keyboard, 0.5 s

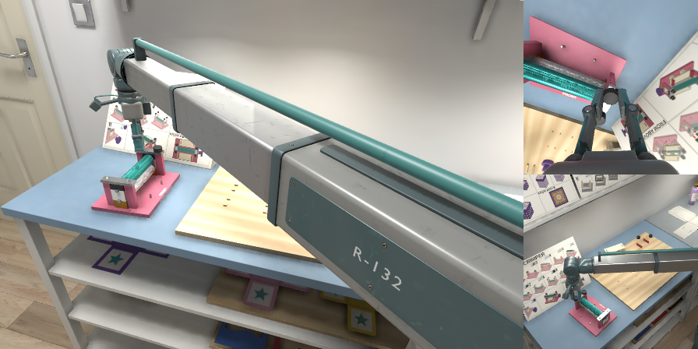R -341 415 832, 0 100 0, -29 0 96, 24. Base. Camera 529, 3 52 85, 100 -5 0

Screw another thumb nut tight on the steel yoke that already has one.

> s1 e59 x10
